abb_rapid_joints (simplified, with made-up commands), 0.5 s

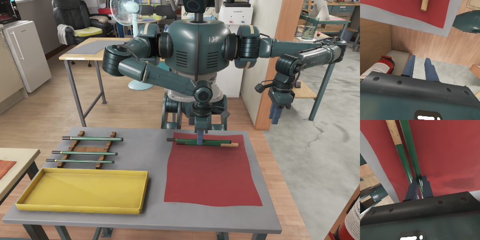R joints 97 10 -108 102 -87 72 1, 369 24 53, -1 0 -100, 100 1 -1, 13. L joints 104 78 -101 133 94 -91 -36, 321 299 135, -1 0 -100, -100 0 1, 26. Torso joints 349. Base. Camera 1064 -5 595, -84 -6 -55, -7 100 0
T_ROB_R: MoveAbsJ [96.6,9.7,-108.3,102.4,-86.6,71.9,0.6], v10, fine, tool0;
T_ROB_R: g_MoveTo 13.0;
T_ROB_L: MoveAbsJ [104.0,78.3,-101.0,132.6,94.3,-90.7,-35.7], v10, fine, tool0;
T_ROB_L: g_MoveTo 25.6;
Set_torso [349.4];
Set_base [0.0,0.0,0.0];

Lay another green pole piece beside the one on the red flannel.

T_ROB_R: MoveAbsJ [95.4,3.2,-107.1,96.9,-86.2,72.5,1.7], v80, fine, tool0;
T_ROB_R: g_MoveTo 9.1;
T_ROB_L: MoveAbsJ [104.1,78.4,-101.0,132.6,94.3,-90.6,-35.8], v10, fine, tool0;
Set_base [-0.1,-0.1,0.0];
